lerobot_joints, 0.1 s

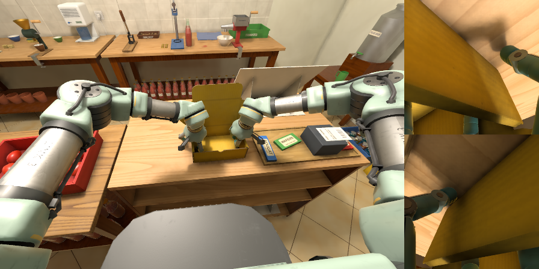R joints 98 37 -123 100 -125 63 134, 564 -217 867, 29 0 -96, -17 98 -5, 18, tips 0 -27 146, 8 6 144, -12 4 146. L joints 92 5 -114 85 -125 76 145, 563 -20 870, 30 0 -96, 16 99 5, 59, tips 0 44 146, 26 -16 141, -32 -20 146. Torso joints 379. Base. Camera 105 -8 1413, 68 -6 -73, -9 -100 0
{"right_j1.pos": 97.8, "right_j2.pos": 37.0, "right_j3.pos": -122.8, "right_j4.pos": 100.5, "right_j5.pos": -124.6, "right_j6.pos": 63.5, "right_j7.pos": 133.7, "right_grip.pos": 12, "right_thumb_x.pos": 0.0, "right_thumb_y.pos": -27.3, "right_thumb_z.pos": 146.0, "right_index_x.pos": 8.3, "right_index_y.pos": 5.9, "right_index_z.pos": 144.4, "right_middle_x.pos": -12.4, "right_middle_y.pos": 4.0, "right_middle_z.pos": 146.5, "left_j1.pos": 92.5, "left_j2.pos": 5.5, "left_j3.pos": -114.1, "left_j4.pos": 84.9, "left_j5.pos": -125.3, "left_j6.pos": 75.6, "left_j7.pos": 145.2, "left_grip.pos": 42, "left_thumb_x.pos": 0.0, "left_thumb_y.pos": 44.3, "left_thumb_z.pos": 146.4, "left_index_x.pos": 25.6, "left_index_y.pos": -16.1, "left_index_z.pos": 141.5, "left_middle_x.pos": -32.3, "left_middle_y.pos": -20.4, "left_middle_z.pos": 146.3, "t1.pos": 378.8, "forward.pos": 0.0, "left.pos": 0.0, "turn_left.pos": 0.0}

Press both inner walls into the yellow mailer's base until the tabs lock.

{"right_j1.pos": 97.7, "right_j2.pos": 36.9, "right_j3.pos": -122.8, "right_j4.pos": 100.1, "right_j5.pos": -124.4, "right_j6.pos": 63.3, "right_j7.pos": 133.5, "right_grip.pos": 55, "right_thumb_x.pos": 0.0, "right_thumb_y.pos": -51.3, "right_thumb_z.pos": 146.0, "right_index_x.pos": 49.3, "right_index_y.pos": 27.9, "right_index_z.pos": 142.4, "right_middle_x.pos": -38.4, "right_middle_y.pos": 21.0, "right_middle_z.pos": 146.5, "left_j1.pos": 92.0, "left_j2.pos": 5.2, "left_j3.pos": -114.3, "left_j4.pos": 84.4, "left_j5.pos": -125.4, "left_j6.pos": 75.3, "left_j7.pos": 145.2, "left_grip.pos": 64, "left_thumb_x.pos": 0.0, "left_thumb_y.pos": 45.3, "left_thumb_z.pos": 146.4, "left_index_x.pos": 58.6, "left_index_y.pos": -34.1, "left_index_z.pos": 142.5, "left_middle_x.pos": -42.3, "left_middle_y.pos": -24.4, "left_middle_z.pos": 146.3, "t1.pos": 378.5, "forward.pos": 0.0, "left.pos": 0.0, "turn_left.pos": 0.0}
